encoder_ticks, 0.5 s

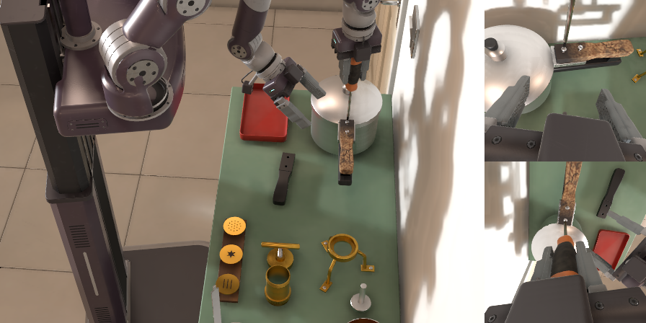R joints -18 41 24 71 0 44 99, 516 -41 302, 0 0 -100, -99 -16 0, 30. L joints -29 50 42 100 1 -60 0, 434 -11 177, 66 -35 -67, -47 -88 -1, 94. Torso joints 967. Base. Camera 185 -1315 1534, 4 65 -76, 100 -9 -2
1842,2514,2320,2850,2046,2553,3177,30,1723,2622,2525,3182,2057,1365,2044,94,967,0,0,2048

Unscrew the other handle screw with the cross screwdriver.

1844,2518,2323,2849,2049,2547,3798,21,1722,2622,2525,3182,2057,1365,2044,94,967,0,0,2048
